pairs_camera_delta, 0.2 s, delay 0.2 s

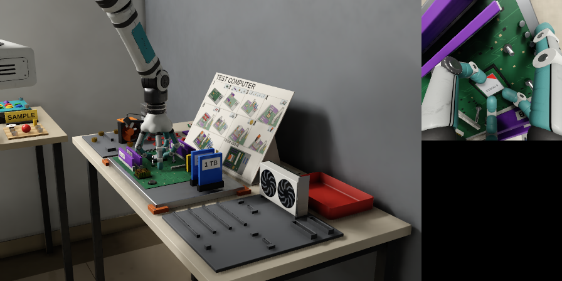R -172 53 1621, 0 96 29, 88 -14 45, 36, tips 0 -27 133, 98 -32 141, 15 21 133, -15 21 134, -97 -32 141. Base. Camera 555, 0 -96 -29

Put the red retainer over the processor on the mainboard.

position x=+0 y=-19 z=-5 grip=+8 thumb thumb_x=+0 thumb_y=-3 thumb_z=+0 index index_x=+7 index_y=-2 index_z=-4 middle middle_x=+2 middle_y=+4 middle_z=-1 ring ring_x=-2 ring_y=+4 ring_z=-1 little little_x=-7 little_y=-2 little_z=-4 | base forward=+0 left=+0 turn_left=+0.0
